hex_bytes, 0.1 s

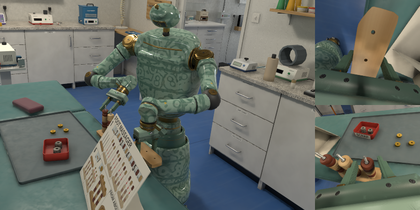R -216 625 1432, -52 57 -64, -79 -2 62, 50. L 5 673 1121, 0 100 0, -83 0 -55, 68. Base. Camera 1463, 3 37 93, 100 -8 0

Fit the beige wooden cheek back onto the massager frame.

8187FD77D8008008008AC8008008008008008006D6800800800
